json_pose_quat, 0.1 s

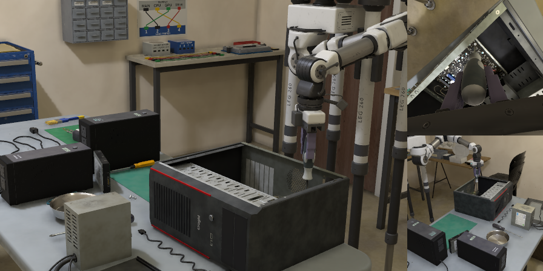R 601 302 240, -1 0 -100, 53 85 0, 31. Base. Camera 1837 1256 731, -64 -71 -28, -75 67 1
{"arm": {"position": [0.601, 0.302, 0.240], "rotation": [0.006, -0.278, -0.961, -0.001], "gripper": 0.031}, "base": [0.000, 0.000, 0.000]}

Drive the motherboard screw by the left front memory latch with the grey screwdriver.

{"arm": {"position": [0.601, 0.303, 0.241], "rotation": [0.005, -0.278, -0.961, 0.000], "gripper": 0.022}}
